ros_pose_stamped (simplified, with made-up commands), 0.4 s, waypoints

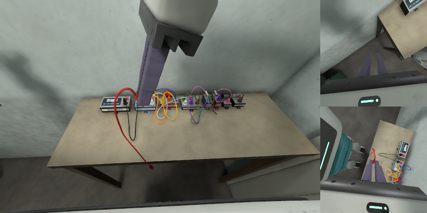R 317 24 1171, -6 29 -96, 99 17 -1, 11. L 424 548 1048, 15 -7 -99, -43 -90 0, 21. Base. Head -2 50. Camera 147 -3 1338, 65 -3 -76, -4 -100 0
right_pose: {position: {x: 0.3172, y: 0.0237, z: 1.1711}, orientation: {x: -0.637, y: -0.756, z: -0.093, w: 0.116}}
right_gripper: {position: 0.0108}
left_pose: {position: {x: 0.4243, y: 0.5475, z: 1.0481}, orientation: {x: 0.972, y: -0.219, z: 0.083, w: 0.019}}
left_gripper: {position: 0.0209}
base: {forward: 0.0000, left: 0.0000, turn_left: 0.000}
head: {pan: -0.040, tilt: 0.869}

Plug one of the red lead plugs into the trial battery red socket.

right_pose: {position: {x: 0.3333, y: 0.1586, z: 1.1554}, orientation: {x: -0.674, y: -0.705, z: -0.151, w: 0.160}}
right_gripper: {position: 0.0003}
left_pose: {position: {x: 0.4243, y: 0.5476, z: 1.0484}, orientation: {x: 0.972, y: -0.219, z: 0.084, w: 0.019}}
base: {forward: 0.0000, left: 0.0001, turn_left: 0.000}
